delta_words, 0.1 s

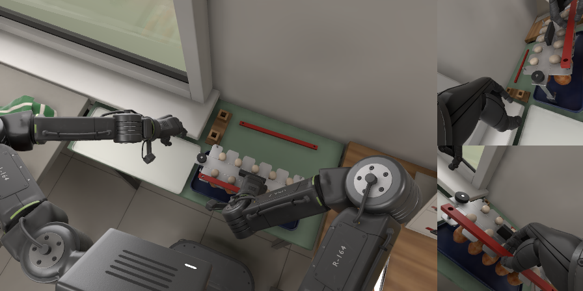R 60 897 201, -2 100 1, 38 0 92, 10, tips 12 28 105, 20 50 106, 5 51 105, -9 36 47, -18 35 43. L -141 894 358, 1 100 0, -85 1 -53, 18, tips 12 -18 104, 13 -61 105, 6 -37 62, -8 -34 56, -18 -33 50. Base. Camera 1839, -2 93 35, 100 2 0

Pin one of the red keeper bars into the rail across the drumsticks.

R down 2 tipaway 0 close 10t501508498i499494498m500495498r500500500l500500500 L right 0 open 1t500500500i500500500m500500499r500500500l500500500 B500500500
